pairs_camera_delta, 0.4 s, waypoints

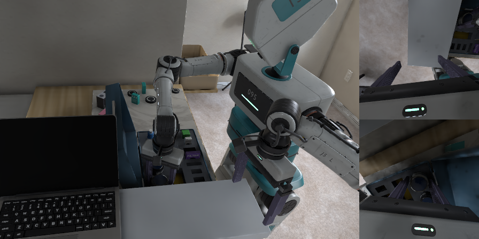R -69 222 1040, -10 79 61, -94 -27 20, 66. L 184 199 764, -10 79 61, -40 -59 70, 128. Base. Camera 1749, 10 -79 -61

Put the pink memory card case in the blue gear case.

R: position x=+1 y=-12 z=-9 rotation rx=+0.0 ry=+0.0 rz=+0.0 grip=+1 | L: position x=+0 y=+0 z=+0 | base forward=+0 left=+0 turn_left=+0.0
